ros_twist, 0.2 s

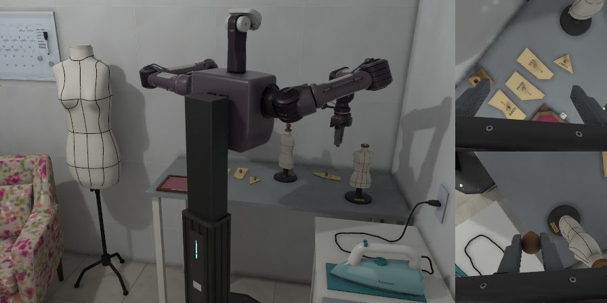R 466 -248 301, 1 1 -100, 100 5 1, 24. L 399 324 321, 35 -15 -92, -43 -90 -2, 110. Base. Camera -1029 -918 816, 71 62 -34, 66 -75 0

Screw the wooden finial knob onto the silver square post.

right_twist: {linear: {x: 0.008, y: 0.023, z: 0.002}, angular: {x: -0.03, y: 0.01, z: 0.00}}
right_gripper: {position: 0.018}
left_twist: {linear: {x: 0.008, y: 0.024, z: -0.010}, angular: {x: -0.02, y: 0.00, z: 0.00}}
left_gripper: {position: 0.110}
cmd_vel: {linear: {x: 0.001, y: 0.007}, angular: {z: 0.01}}
